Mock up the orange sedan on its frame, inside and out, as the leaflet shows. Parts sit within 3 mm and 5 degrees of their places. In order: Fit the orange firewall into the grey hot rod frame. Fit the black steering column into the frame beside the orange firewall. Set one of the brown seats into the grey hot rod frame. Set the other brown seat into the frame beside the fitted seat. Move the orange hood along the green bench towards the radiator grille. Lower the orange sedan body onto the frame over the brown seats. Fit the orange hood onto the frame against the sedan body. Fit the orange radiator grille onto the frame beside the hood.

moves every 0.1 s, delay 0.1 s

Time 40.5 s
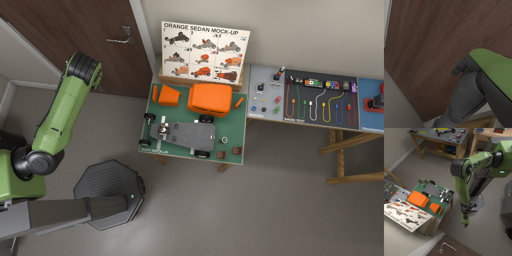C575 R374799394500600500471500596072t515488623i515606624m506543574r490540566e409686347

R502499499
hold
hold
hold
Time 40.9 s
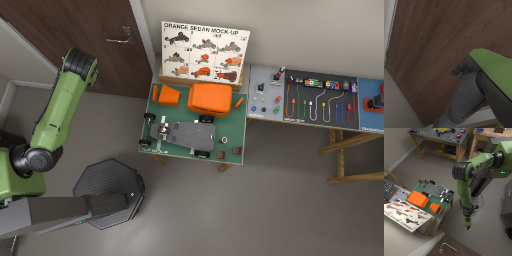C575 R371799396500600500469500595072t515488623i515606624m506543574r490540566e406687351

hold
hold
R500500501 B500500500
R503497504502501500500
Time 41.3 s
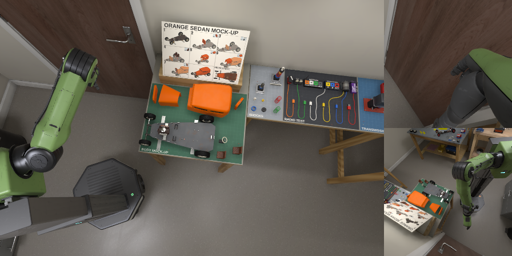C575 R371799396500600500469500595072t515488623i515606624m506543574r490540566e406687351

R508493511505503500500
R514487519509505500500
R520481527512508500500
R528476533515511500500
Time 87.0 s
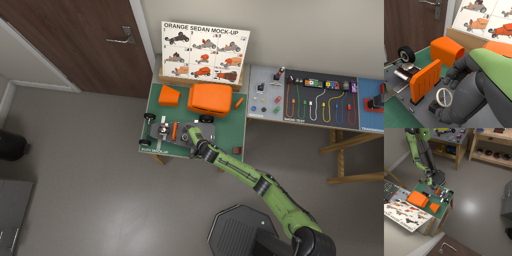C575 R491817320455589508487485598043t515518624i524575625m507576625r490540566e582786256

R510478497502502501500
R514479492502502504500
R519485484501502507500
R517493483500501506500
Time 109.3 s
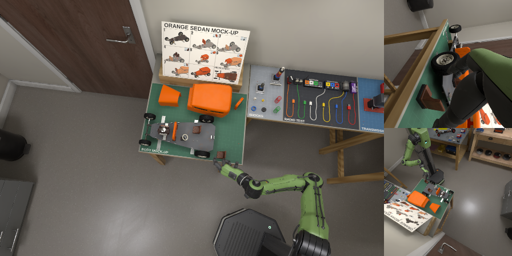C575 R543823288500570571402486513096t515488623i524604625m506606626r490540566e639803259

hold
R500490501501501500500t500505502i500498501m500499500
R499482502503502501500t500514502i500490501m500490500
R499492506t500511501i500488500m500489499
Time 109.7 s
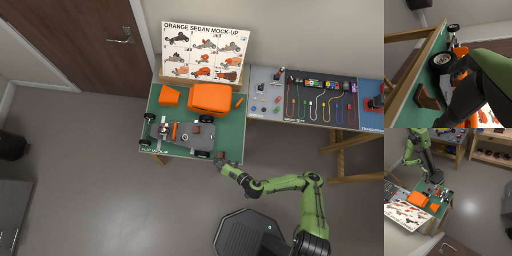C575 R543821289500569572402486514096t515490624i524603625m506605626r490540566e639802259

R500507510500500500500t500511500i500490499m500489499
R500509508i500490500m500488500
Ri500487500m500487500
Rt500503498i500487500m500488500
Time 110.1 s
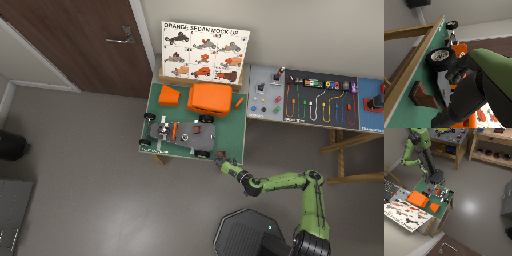C575 R543822292500569573402486514066t515504625i523585626m506586625r490540566e639800261

Rt500509500i500489500m500488500
R500500500t500511500i500488500m500488500
Rt500511500i500495500m500488500
Rt500510500i500494500m500495500
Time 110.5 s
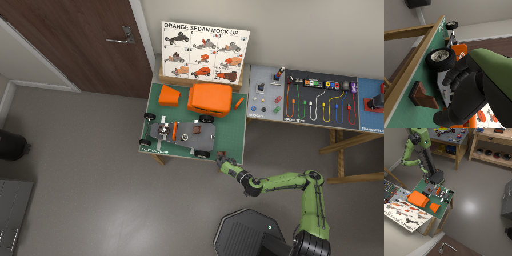C575 R543822292500569573402486514044t515513625i524571626m506573625r490540566e639800261

Rt500511500m500496500
Rt500503499i500496499
Rt501515497i499491498m500491498r500500498
R500503502t500502500i500499500m500499500r500500501
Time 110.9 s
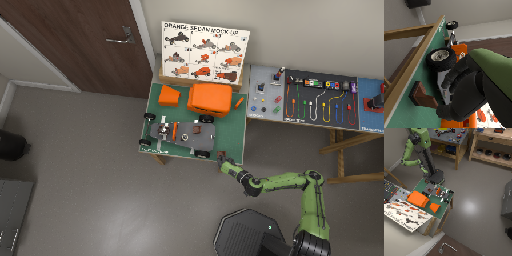C575 R543822292500569573402486514029t515523624i523566625m506567625r490540566e639800261

R500510507t501512497i500496499m500496498r500500499
R500516511499499499500t499497501i501505501m500504501r500500501
R500517511
R500515509499500500500t499494502r500500501
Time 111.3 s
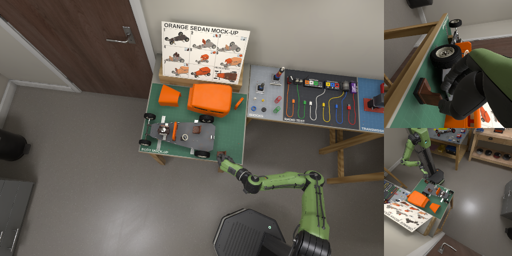C575 R543826295500569572402487513020t515530623i524565625m506565624r490540565e640800260

R500512507499500500500
R500508505
hold
hold
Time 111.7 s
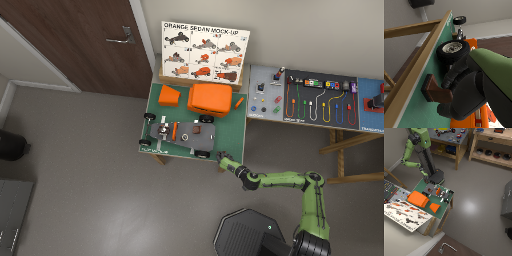C575 R543831298501570571402487514026t515526624i524567625m506567625r490540566e640801259

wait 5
Rt500506500i500495500m500495500
hold
Rt500506500i500495500m500495500
Rt500505500i500495500m500495500
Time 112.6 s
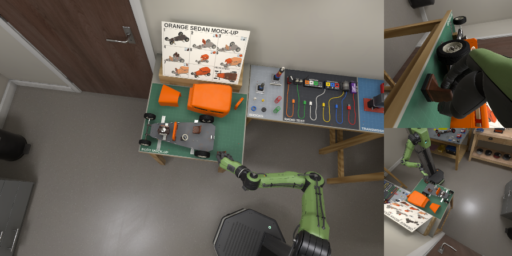C575 R543831298500570571402487513017t515531625i524563625m506563625r490540566e640801259

Rt500505500i500495500m500495500
Rt500505500i500495500m500495500
Rt500505500i500495500m500495500
Rt500505500i500494500m500495500
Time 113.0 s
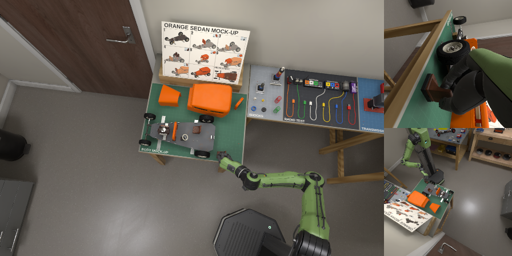C575 R543831298500570571402487513007t515536625i524558626m506557625r490540566e640801259

Rt500500499m500500499
Rt501507498i499497499m500498499
R500500500t501513495i498496497m500496497r500500497
Rt502517494i498495497m500494497
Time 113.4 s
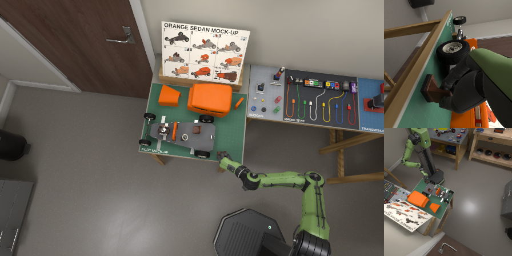C575 R543831298500570571402487513004t515536625i524554626m506556625r490540566e640801259

Rr500500497
Rt502514495i498493497m499493497r500500497
hold
Rr500500497
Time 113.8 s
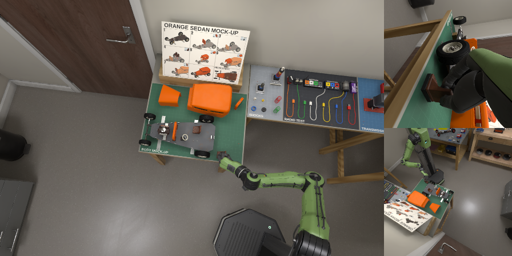C575 R543831298500570571402487513002t515539624i523556625m506555625r490540561e640801259

hold
Rr500501497
hold
hold
R500498499i499493498r500501498
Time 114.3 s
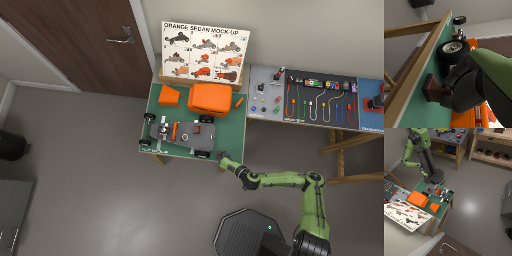C575 R543831298500570571402487513002t515539624i523556625m506555625r490541558e640801259

R500493499e499495499
R500486500e499487499
R500479500e500480500
R500474500e500476502
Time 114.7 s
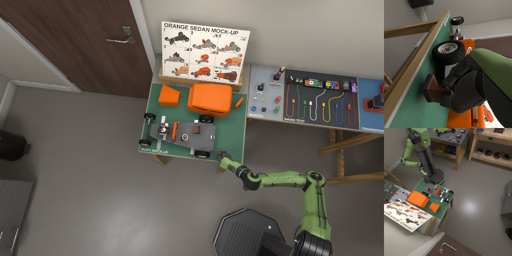C575 R543825298500570571402487514002t515539624i523556626m506555625r490542556e640796260

R500473500e500475502
R500475501e500476501
R499477500e500478500
R499477500e500478500
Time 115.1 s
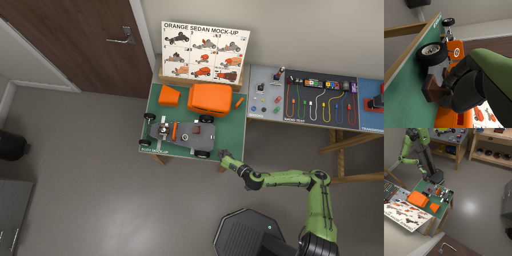C575 R543814298500570572402487514002t515539624i523556626m506555625r490542556e640785260

R500477500e500478500
R500477500e500478500
R500481500e500481498
R500488500e499487497
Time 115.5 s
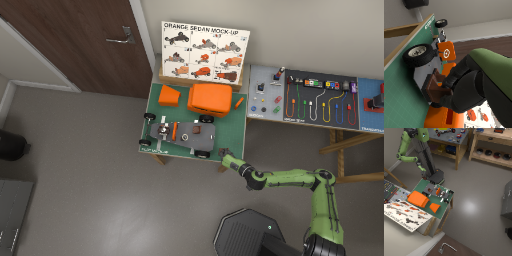C575 R543806298500570572402487514002t515539624i523556626m506555625r490542556e640778260

Re500494498
hold
R500500500t501513495r500501500
hold
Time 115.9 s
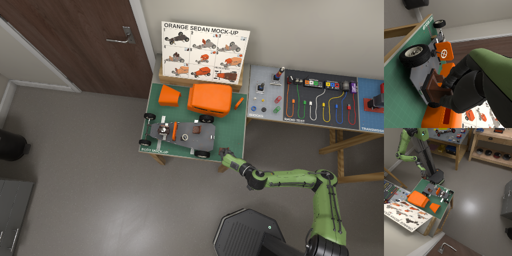C575 R543804298501570571402487514002t515539624i523556626m506555625r490542556e640775259

hold
R486502506501501500500
R472505514
R462508519501501501500
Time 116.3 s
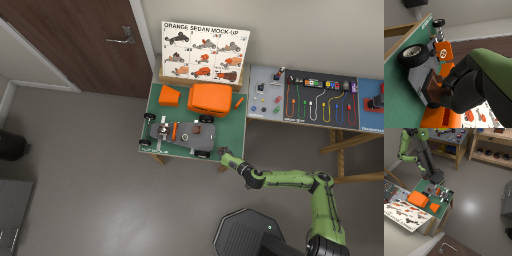C575 R539805300501570572402487514002t515539624i523555626m506555625r490543556e637778258

R459508521
R459507521
R460507521501499501500
R461510521501497501500
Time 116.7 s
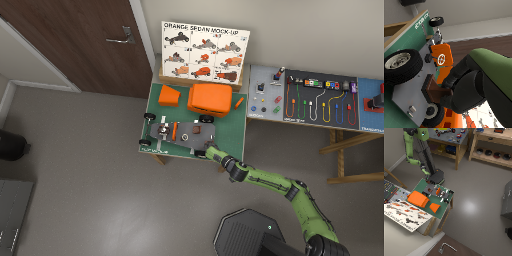C575 R522808309501569572402486515002t515539624i523555626m506555625r490543556e616791250

R463514520502497501500
R473520515501497501500
R486524508500498500500
R495517503
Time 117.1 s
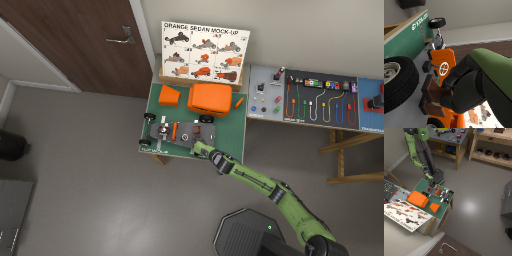C575 R508816316498568573402485511002t515539624i523555626m506555625r490543556e599793247

hold
hold
R501500500500500501500
R500500500
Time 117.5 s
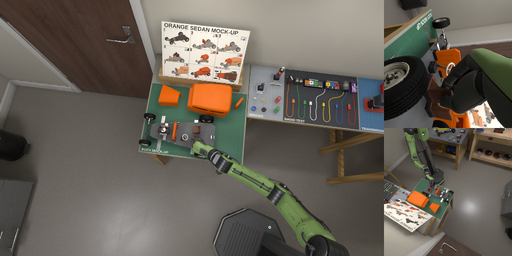C575 R508819316497568573402485510002t515539624i523555626m506555625r490543556e597793246

hold
hold
R500501500
R501503500501499501500
R501504500
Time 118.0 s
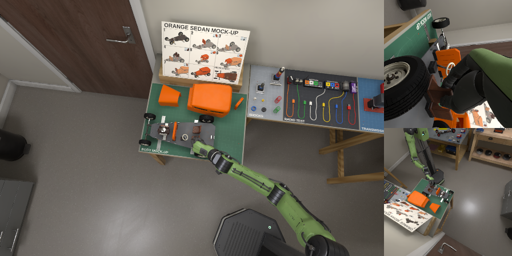C575 R508819317496568573402484509002t515539624i523555626m506555625r490543556e598793246

R501504500
R499504500
R499505500
R500504500500500500500
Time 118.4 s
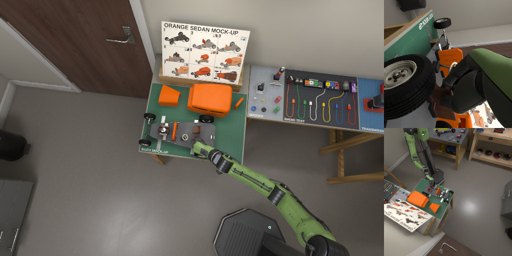C575 R508821317495568573402484509002t515539624i523555626m506555625r490543556e598794246

R500504500
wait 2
Rt501510497i499495498m500494497
Rt500503499i500498499m500498499
Rt500499500i500501500m500501500
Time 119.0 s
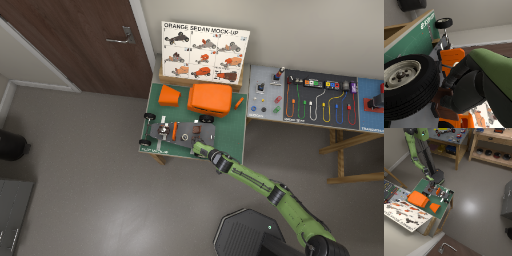C575 R508822317495568573402484509003t514538624i524556625m506555625r490543556e598794246

Rt500498500i500502500m500502500
Rt500497500i500504500m500503500
Rt500496500i500504500m500504500
R500500499500500500500t501496500i500505500m500505500r500498504
Rt501497500r500497506
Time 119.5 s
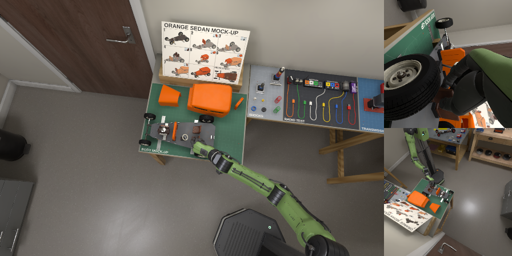C575 R508822317495568573402484509010t514535624i524559625m506559625r490543556e598794246

Rr500497507
Rr500499506
hold
Rr500501502
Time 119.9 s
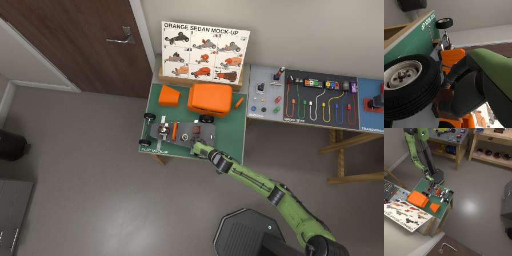C575 R508822317495568573402484509016t515532624i524563625m506562625r490540564e598794245

hold
hold
R500499500
R500496498
R500491495
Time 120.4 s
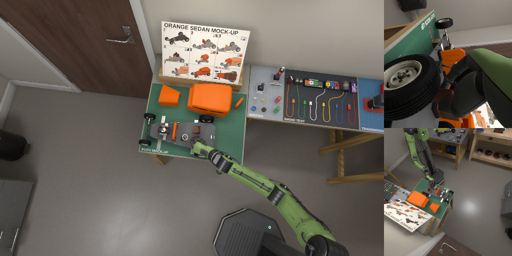C575 R508822317495568573402484509016t515532624i524563625m506562625r490540566e598794245

R500487492
R500483490499501501500
R499479492496504503500
R498477495493507505500
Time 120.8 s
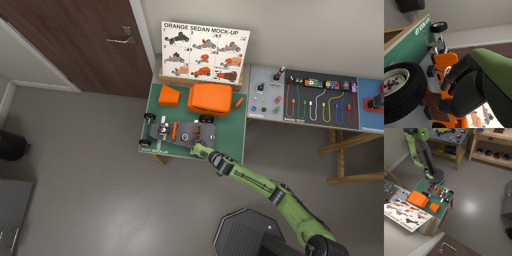C575 R508816313495569572402483510016t515532624i524563625m506562625r490540566e599794245

R497477500491509507500
R497479503491510508500
R497479506491511509500
R497478507491511509500
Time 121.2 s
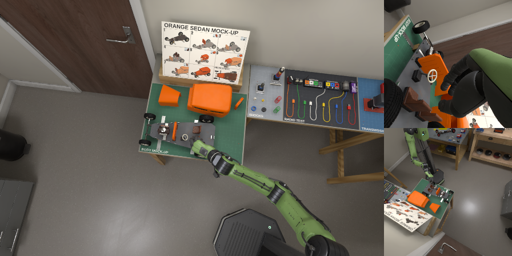C575 R507807313496577563407475526016t515532624i524563625m506562625r490540566e597792248

R496478508491511509500
R496478508493510508500
R498486505496506505500
hold
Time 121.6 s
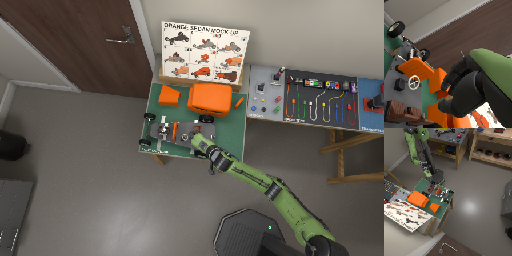C575 R505798316495584554416467543016t515532624i524563625m506562625r490540566e592789251

R500499500
hold
Rt500499500
Rt500495501i500506502m500503501r500500501
Rt500482503i500520503m500514503r500498514
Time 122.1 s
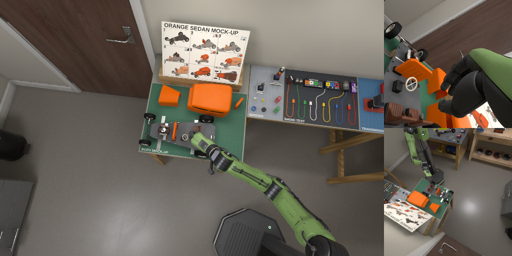C575 R505798316495584554416467543017t515531624i524563625m506562625r490540566e592788252

Rt500468501i499532501m499526503r498510540
Rt500464498i497532498m498530501r497547553
Rt500474496i498523496m498528498r496564538
Rm499519497r499547514
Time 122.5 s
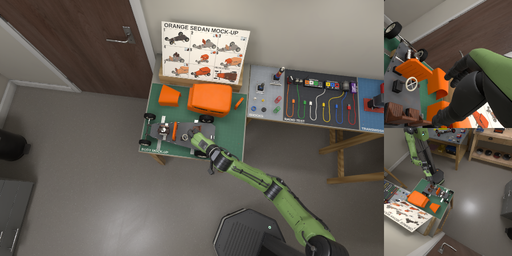C575 R505798316495584554416467543075t515501626i523594627m505587628r488552609e592788252

Rr501525499
Rr501511498
hold
B500500497
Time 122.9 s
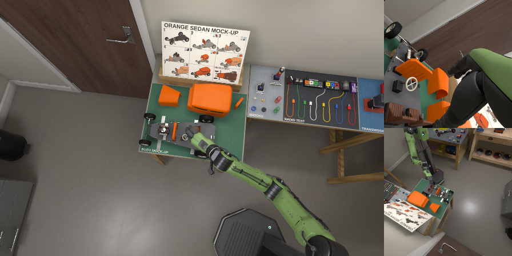C575 R505798316495584554416467543096t515488623i522604625m504606625r487604622e592788252

B500500486
B500500467
R502500501 B500500452
B500500447
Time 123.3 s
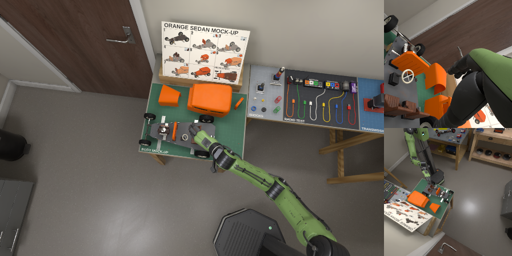C575 R512798320498584554418467547096t515488623i522604625m504606625r487607621e596788253

B500500454
B500500470
B502500489
R497499499 B509500500
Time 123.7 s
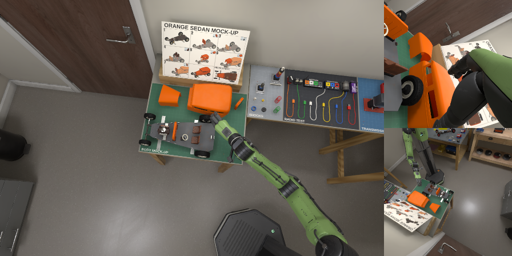C575 R536798332505584554425467558096t515488623i522604625m504606625r487607621e610788253

B521500501
B534500499
B546500498
B554500497
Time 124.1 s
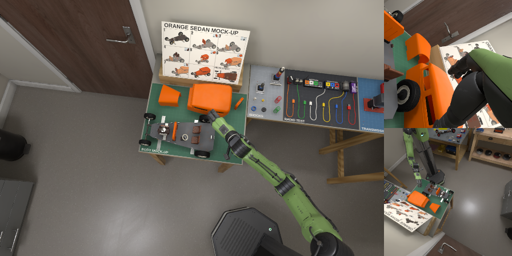C575 R529797336504584554425467557096t515488623i522604625m504606625r487607621e603788258

B560500496
B564500496
B565500496
B562500496
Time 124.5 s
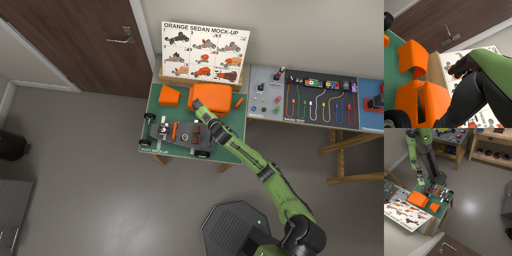C575 R507798353505584554426467558096t515488623i522604625m504606625r487607621e577788276

B558500496
B550500497
B541500497
B530500498
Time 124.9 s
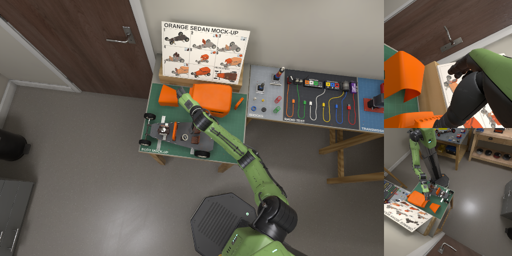C575 R489798367506584554426467559096t515488623i522604625m504606625r487607621e560788288

B518500499
hold
hold
hold
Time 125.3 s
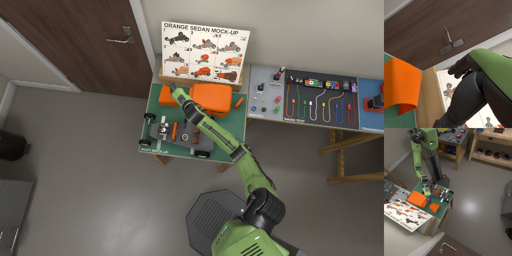C575 R484798372506584554426467559096t515488623i522604625m504606625r487607621e556788291

hold
hold
hold
hold
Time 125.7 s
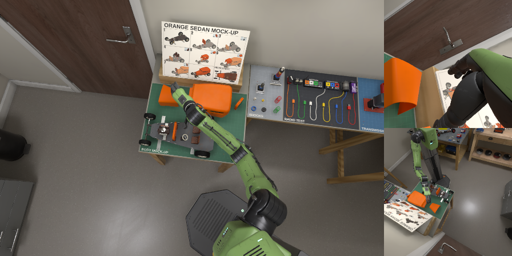C575 R484798371506584554426467559096t515488623i522604625m504606625r487607621e557788291

hold
hold
hold
hold
